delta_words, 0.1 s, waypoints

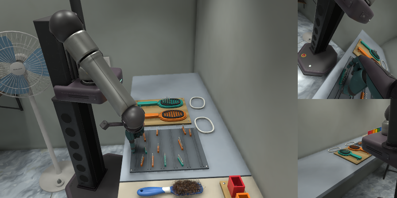R -103 613 710, 0 100 0, -12 0 99, 38, tips 15 10 124, 15 83 125, 7 44 74, -9 40 66, -21 39 59. Base. Camera 647, -3 49 87, 100 6 0

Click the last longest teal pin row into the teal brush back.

R left 1 down 8 tipaway 0 open 1t501500500i500500500m500500499r500500501l500500499 B500500500
